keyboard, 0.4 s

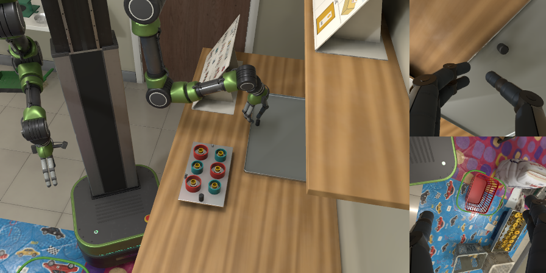R -563 1227 973, 10 94 -33, 29 -34 -89, 126, tips 0 -75 146, 12 74 147, -12 74 147. L 240 1097 1184, -1 100 -1, 87 1 49, 22, tips 0 20 146, 12 -19 147, -12 -19 147. Base. Camera 2012, 2 72 70, 100 -3 0

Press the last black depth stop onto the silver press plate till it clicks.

L> d19 f30 w32 q3 x1
